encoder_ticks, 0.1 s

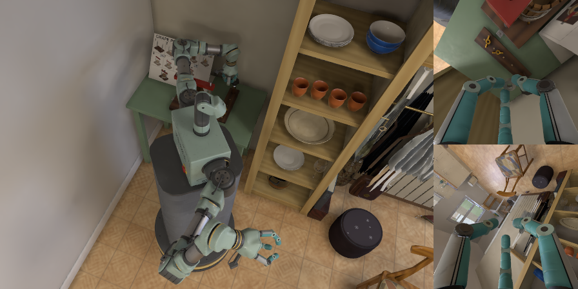R joints 97 140 -26 120 155 -115 -48, 87 -540 622, 78 -27 -56, 26 96 -11, 30, tips 0 -23 147, 20 11 147, -20 11 147. L joints 89 84 -97 101 -122 98 110, 381 530 233, 1 0 -100, -55 83 0, 17, tips 0 20 146, 9 -5 143, -16 -11 146. Torso joints 449. Base. Camera -256 -749 1713, 23 50 -84, 94 -34 6
3153,3637,1747,3417,3814,744,1504,30,0,-23,147,20,11,147,-20,11,147,3062,3008,943,3192,663,3162,3298,17,0,20,146,9,-5,143,-16,-11,146,449,0,0,2048

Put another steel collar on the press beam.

3153,3637,1747,3417,3814,744,1504,30,0,-23,147,20,12,147,-20,12,147,3113,3132,997,3340,616,3313,2954,2,0,14,143,9,-5,142,-11,-3,143,449,0,0,2048
